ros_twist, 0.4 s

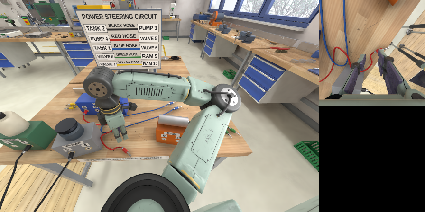R 514 68 102, -1 5 -100, -97 -25 0, 32. Base. Head -16 44. Camera 235 -23 500, 69 -20 -69, -28 -96 0

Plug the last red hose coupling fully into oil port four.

twist: {linear: {x: -0.016, y: 0.009, z: 0.005}, angular: {x: 0.01, y: 0.02, z: 1.40}}
gripper: {position: 0.032}
cmd_vel: {linear: {x: 0.000, y: 0.000}, angular: {z: 0.000}}
head: {pan: 0.00, tilt: 0.00}
